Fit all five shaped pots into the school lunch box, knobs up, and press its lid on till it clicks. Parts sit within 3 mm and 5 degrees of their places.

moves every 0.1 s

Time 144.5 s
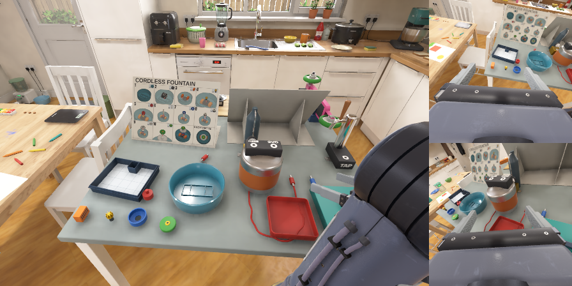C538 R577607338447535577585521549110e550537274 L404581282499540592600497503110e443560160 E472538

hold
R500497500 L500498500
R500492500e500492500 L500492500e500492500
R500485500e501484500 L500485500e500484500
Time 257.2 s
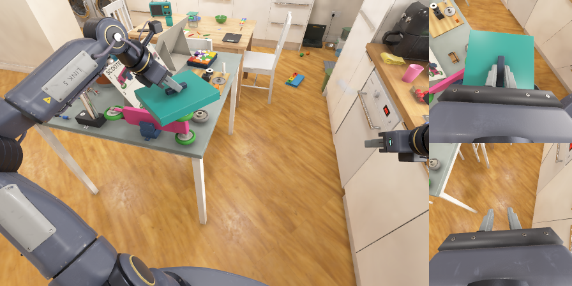C547 R611606340499577564600500501030e584536233 L475588383549578539561500421015e403568300 E513547

B477467490
B480471491
B483476492
B487481494
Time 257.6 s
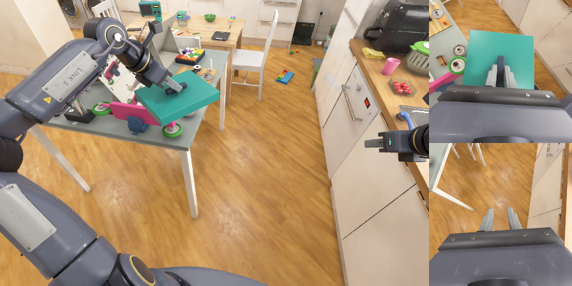C547 R611606340499577564600500501030e583536233 L475588383549578539561500421015e402568300 E513547

B491486496
B494492498
hold
hold
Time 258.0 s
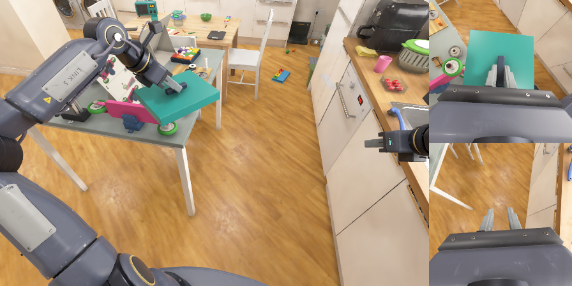C547 R611605340499577564600500501030e583536233 L475588383549578539561500421015e402568300 E513547

hold
hold
hold
hold
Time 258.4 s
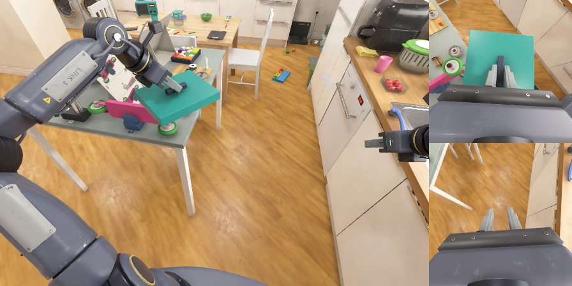C547 R611605340499577564600500501030e584536232 L475588383550578539561500421015e403568299 E513547

B502499501
B505497502
B509496504
B512494506
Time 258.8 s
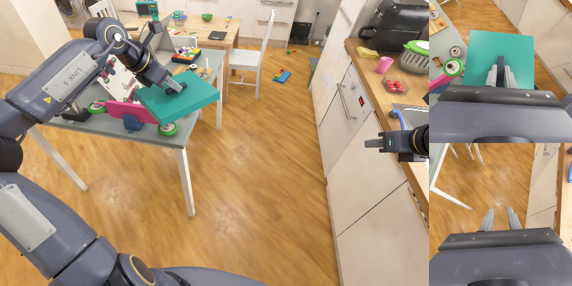C547 R612605340499577564600500501030e584536233 L475588383550578539561500421015e403568300 E513547

B516492508
B519490510
B523489511
B526487513
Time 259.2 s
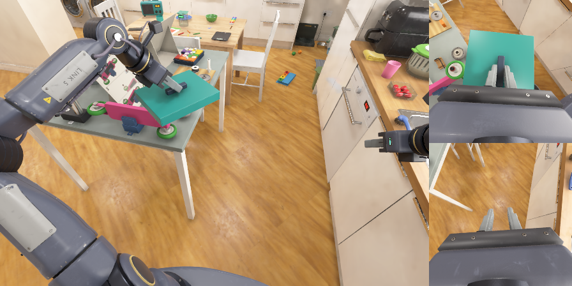C547 R612605340499577564600500501030e584536233 L475588383550578539561500421015e403568300 E513547

B530485515
B532484516
B536482518
B539480519
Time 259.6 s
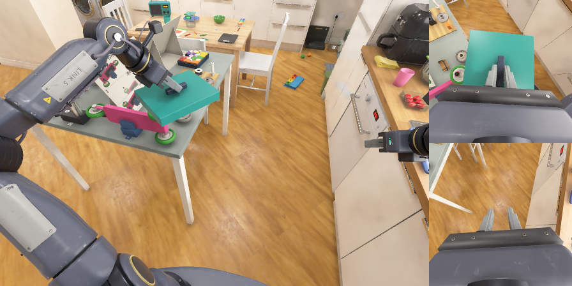C547 R612605340499577564600500501030e584536233 L475588383550578539561500421015e403568300 E513547

B542479521
B545478522
B548477524
B549477524
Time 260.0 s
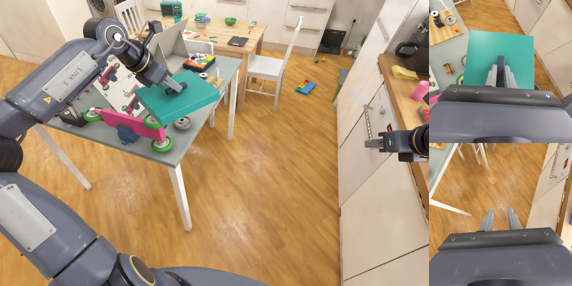C547 R611605340499577564600500501030e584536233 L475588383550578539561500421015e403568300 E513547

B552475525
B555473527
B555473528
B558472528
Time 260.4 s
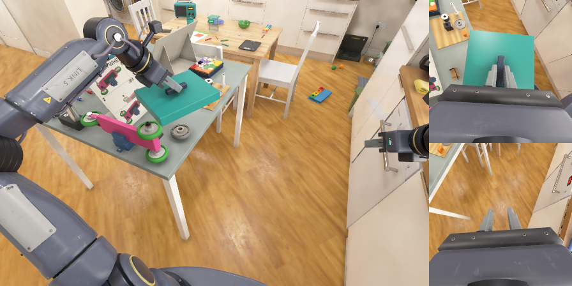C547 R611606340499577564600500501030e584536233 L475588383550578539561500421015e403568300 E513547

B560471529
B561471530
B563470532
B565469532
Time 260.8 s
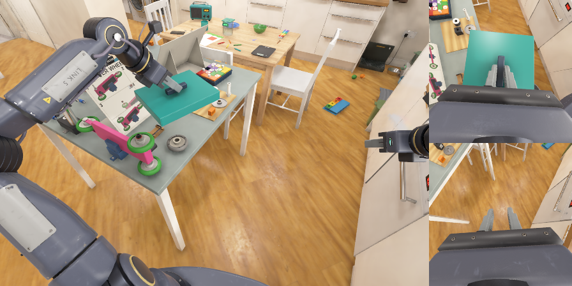C547 R612605340499577564600500501030e584536233 L475588383550578539561500421015e403568300 E513547

B565469532
B566468532
B568467533
B568467533
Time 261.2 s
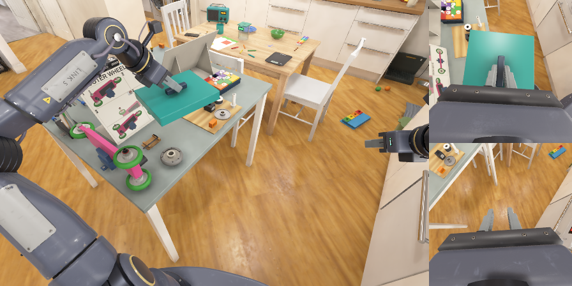C547 R612605340499577564600500501030e584536233 L475588383550578539561500421015e403568300 E513547

B567468533
B566469533
B566469532
B567468533
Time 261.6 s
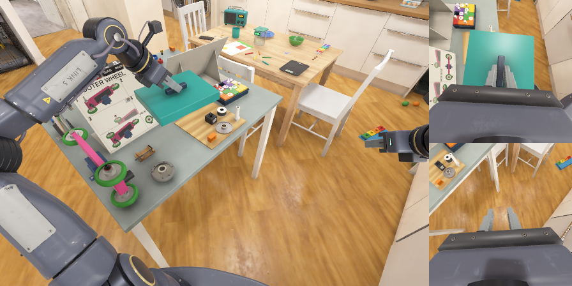C547 R612605340499577564600500501030e584536233 L475588383550578539561500421015e403568300 E513547

B566468533
B566468532
B564469531
B562471531
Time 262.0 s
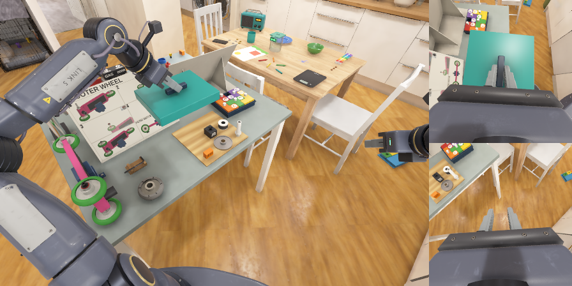C547 R611606340499577564600500501030e583536232 L475588383550578539561500421015e402568299 E513547

B562471531
B559471529
B559471529
B556473528
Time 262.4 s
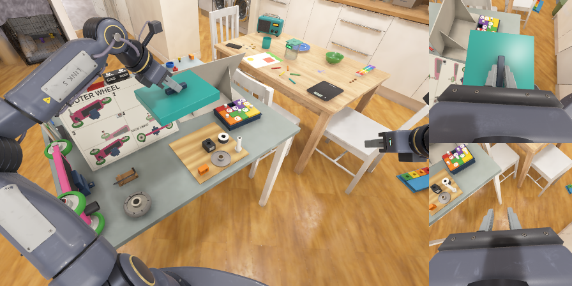C547 R611606340499577564600500501030e584536232 L475588383550578539561500421015e402568299 E513547

B554474527
B553474526
B551475525
B547477523
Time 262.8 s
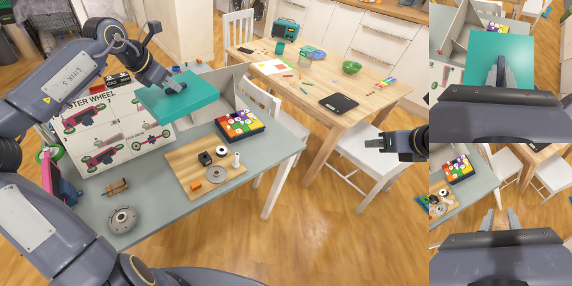C547 R611606340499577564600500501030e583536232 L475588382550578539561500421015e402568299 E513547

B545478522
B543479521
B539481519
B537482518
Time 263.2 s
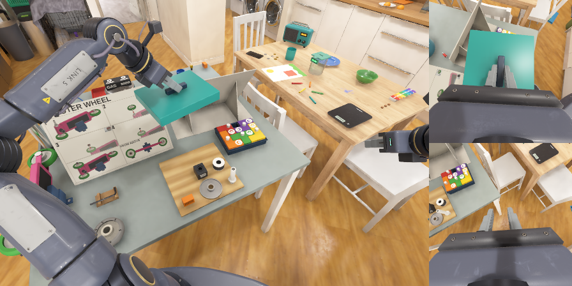C547 R611605340499577564600500501030e584536232 L475588382550578539561500421015e403568299 E513547

B533483516
B531484516
B526487514
B523489512
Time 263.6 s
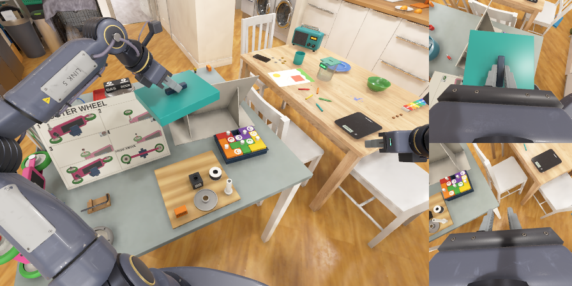C547 R611606339499577564600500501030e583536232 L475588382550578539561500421015e402568299 E513547

B521490510
B518491508
B513493506
B509495505
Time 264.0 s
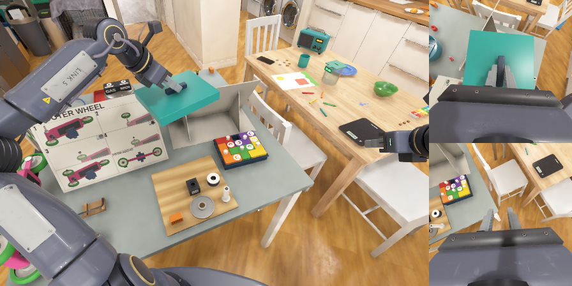C547 R611606339499577564600500501030e584536232 L475588382550578539561500421015e402568299 E513547

B506497503
hold
hold
hold
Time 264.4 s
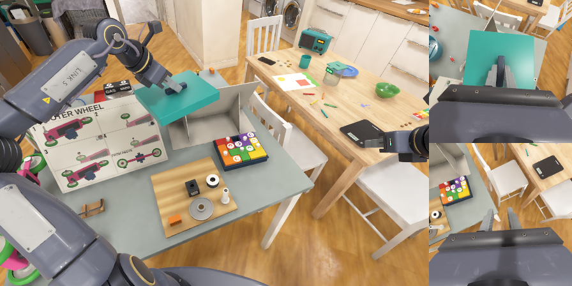C547 R611605339499577564600500501030e584536232 L475588382550578539561500421015e403568299 E513547

hold
hold
R498506505 L507504501500501500500
R494513511499500500500 L514509503500503500500
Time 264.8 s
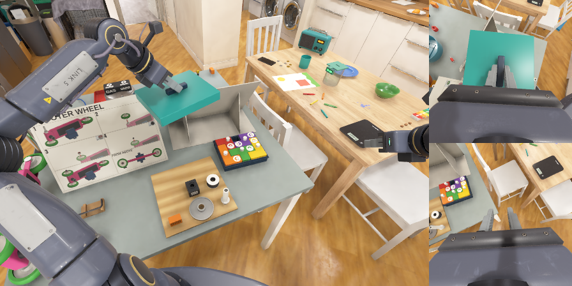C547 R611606341499577564600500501030e584536234 L476589383550578538561500421015e403568301 E513547

R491522520 L523516506500504500500
R488528526499501500500 L529521508500505500500
R486534530498502500500 L536525509500507500500
R485536533498501500500 L539528510500507500500
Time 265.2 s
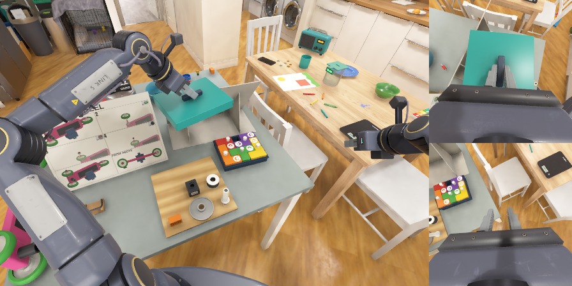C547 R606619352500578562600500500030e584538249 L488598387553578534554500416015e408573310 E513547

R484538535498501500500 L542530510501507500500
R485537534 L541529510501508500500
R486532530499501500500 L538529510500508500500
R488529526499501500500 L539532510500507500500
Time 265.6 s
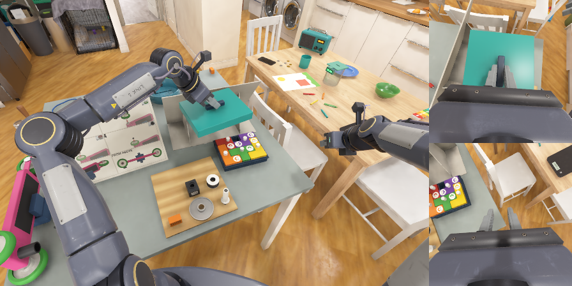C547 R600635367501580560600500499030e582544269 L507612391556578527544500410015e418581322 E513547

R491521519499501500500 L536535509500506500500
R494514512 L534538508501506500500
R497505505 L529540507501505500500
L525542506500505500500
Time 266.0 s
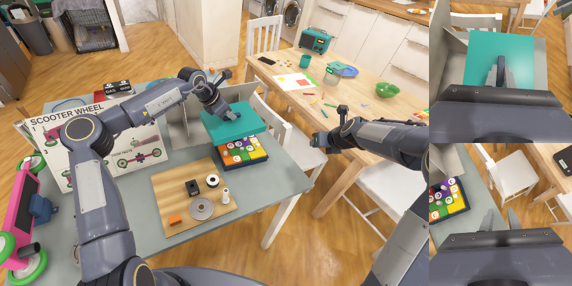C547 R597642373501581559600500498030e580548277 L522629395558578522535501406015e428591332 E513547

L521544505500504500500
R499499499 L518547505500503499500
L513541503500502499500
L510535502500502500500
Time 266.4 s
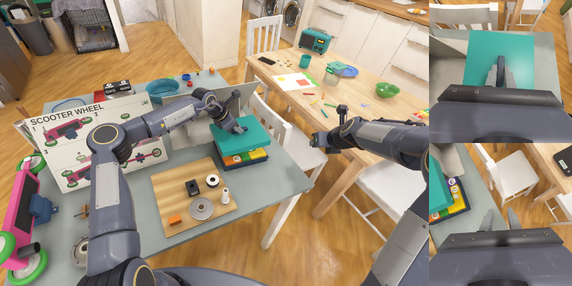C547 R597642373501581559600500498030e580548277 L530649398560578519530500405015e434603337 E513547

L507527501
L504516500
L502507499
hold
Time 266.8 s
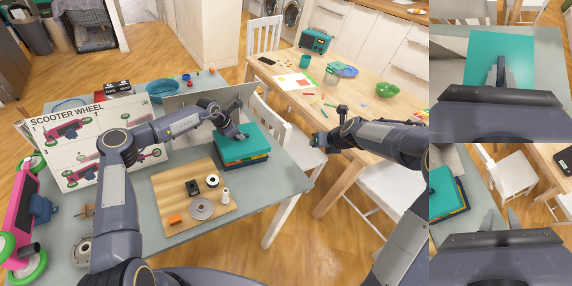C547 R597642373501581559600500498030e580548277 L532658399560578518529500404015e437608338 E513547

L500499499500501500500
hold
hold
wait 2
R501499499 L499499499
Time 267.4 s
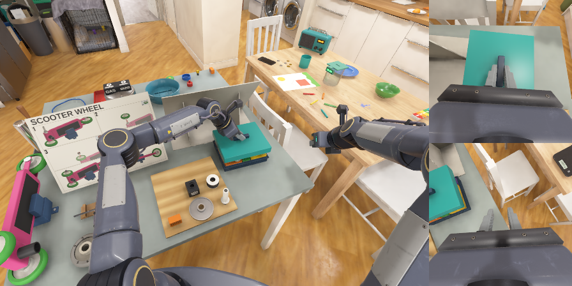C547 R597642373501581559600500498030e580548277 L532658399560578517528500404015e437608338 E513547

hold
hold
hold
R496500501500497500470 L500505497
R490501503500494500500 L501511496
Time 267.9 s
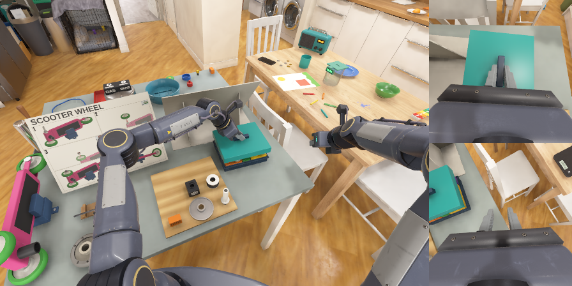C547 R596642374500581559600500500030e580548277 L532659398560578517528500404015e437609338 E513547

R484501505501491500500 L501513497
R477501508501487500500 L501512498
R473502510501485500500 L500510499
R470503511502483500500 L499508500
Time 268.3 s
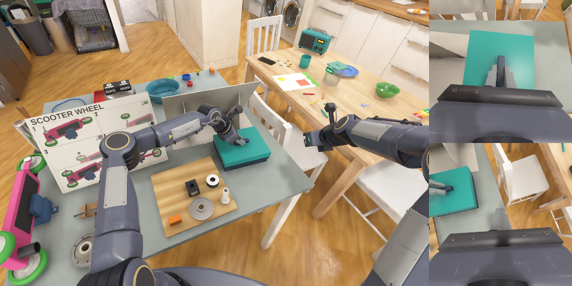C547 R587643378490580559598500518000e583551279 L533665398560578518528500404015e437611338 E513547

R470504510502482500500 L499504499
R470503511501482501500
R469503511501482501500e511517513
R469503511502482501500
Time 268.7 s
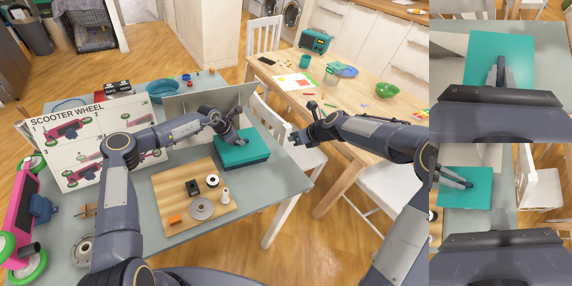C547 R573645383473579555590500544000e588556284 L533665398560578518528500404015e437612339 E513547

R469503510502482501500
R469503510501483501500
R469503510501482501500
R470506510501482501500
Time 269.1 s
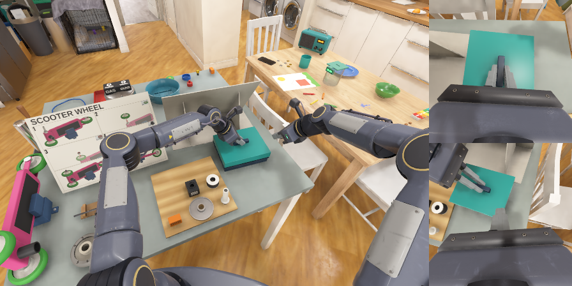C547 R560647388458578547574500567000e589564291 L533665398560578518528500404015e437612339 E513547

R474513508501485501500
R478521506501488501500
R487526503501492501500
R494528501
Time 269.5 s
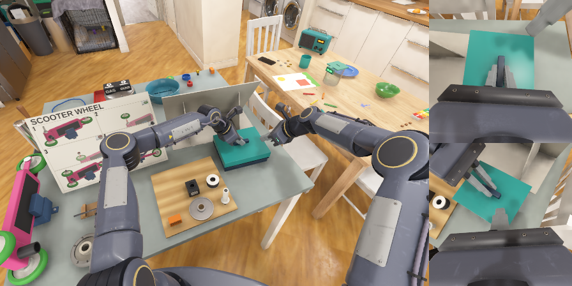C547 R551655391449577539561500580000e589574299 L533665398560578518528500404015e437612338 E513547

R498524500500499500500
R499517499
R500508499
hold
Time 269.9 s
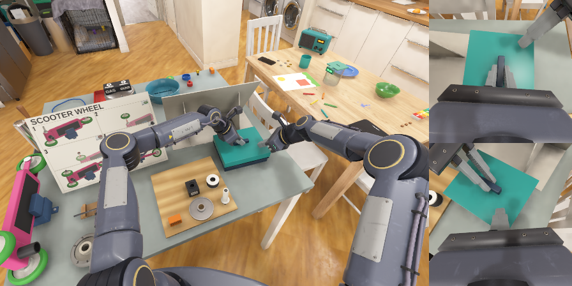C547 R550664392448577538560500580000e589579302 L533665398560578518528500404015e437612338 E513547

hold
R501490499
R501480499500501500500
R504469498500503500500
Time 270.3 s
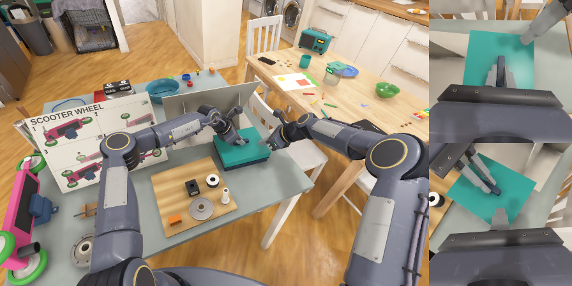C547 R551660392449577539560500580000e589576300 L533665398560578518528500404015e437612339 E513547

R510462495500506500500
R520468492500512499500
R529481489499517499500
R532490488499518499500
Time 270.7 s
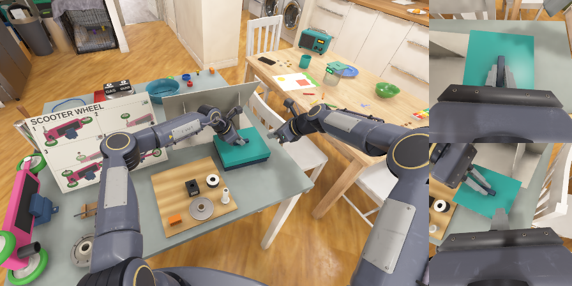C547 R559647389457577546573500568000e589565292 L533665398560578518528500404015e437612339 E513547

R533493487499519499500
R533495487498519499500
R533496487498519499500
R532496487499519499500e497486486
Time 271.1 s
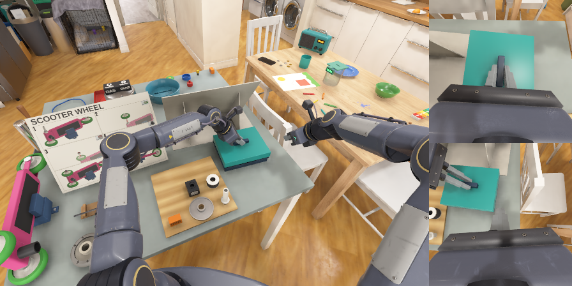C547 R574645383473579555590500544000e588556284 L533665398560578518528500404015e437612339 E513547

R532495486499519499500
R534495486499520499500
R532495487499519500500
R530496487498517500500
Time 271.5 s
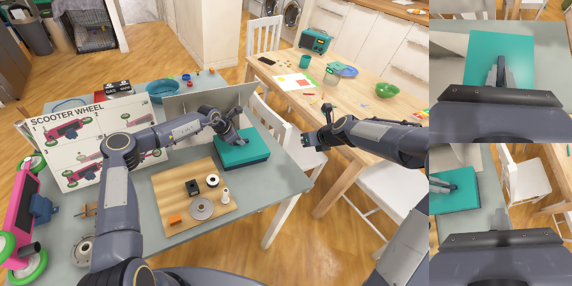C547 R588643377490580560599500516000e585551279 L533665398560578518528500404015e437612339 E513547

R525496489498515500500
R518497492499511499500
R512498494500507499500
hold
